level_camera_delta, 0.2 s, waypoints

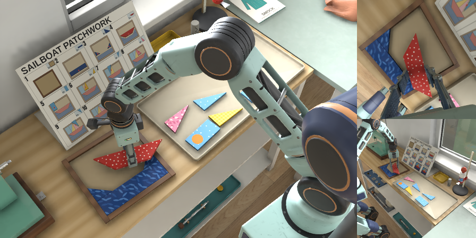R -157 1116 631, 0 100 0, -32 0 95, 52. Base. Camera 1177, -1 83 56, 100 1 0

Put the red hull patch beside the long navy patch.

R487504476500473500496 B500500500
